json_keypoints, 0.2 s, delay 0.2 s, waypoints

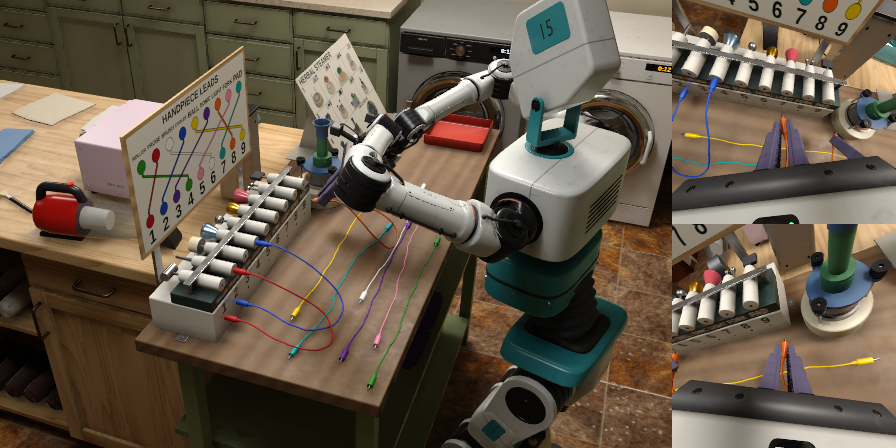R 574 61 96, 51 36 -78, 5 -92 -39, 11. L 518 212 178, 58 10 -81, 51 -82 27, 11. Base. Camera -478 1401 1119, 52 -65 -55, -78 -63 0
{"right": {"points": [513.5, 18.0, 190.5, 573.4, 75.3, 102.4, 574.8, 46.9, 90.3]}, "left": {"points": [448.1, 199.5, 274.8, 525.8, 199.0, 182.1, 510.0, 224.2, 173.8]}, "base": [0.0, 0.0, 0.000]}

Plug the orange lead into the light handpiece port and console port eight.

{"right": {"points": [529.9, 84.8, 155.2, 579.6, 155.2, 71.1, 584.8, 138.1, 62.2]}, "left": {"points": [481.8, 231.5, 250.0, 559.3, 216.1, 159.1, 553.1, 234.1, 153.0]}}
